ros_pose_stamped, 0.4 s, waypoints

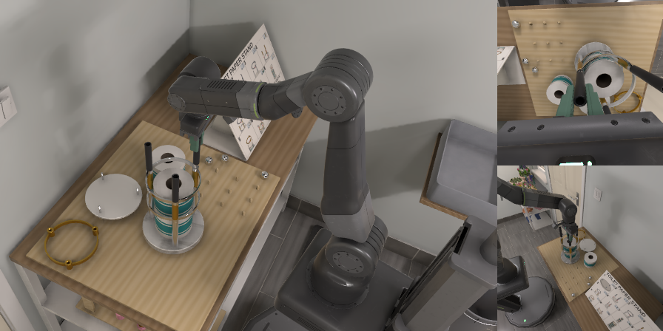R 535 -19 1092, 0 0 -100, -21 98 0, 17. Base. Camera 39 702 2066, 27 -58 -76, -83 -54 11
pose: {position: {x: 0.5348, y: -0.0189, z: 1.0923}, orientation: {x: 0.107, y: -0.994, z: 0.000, w: 0.000}}
gripper: {position: 0.0172}
base: {forward: 0.0000, left: 0.0000, turn_left: 0.000}

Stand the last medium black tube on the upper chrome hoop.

pose: {position: {x: 0.5339, y: -0.0186, z: 1.0720}, orientation: {x: 0.107, y: -0.994, z: 0.000, w: 0.000}}
gripper: {position: 0.0002}
base: {forward: -0.0001, left: 0.0001, turn_left: 0.000}
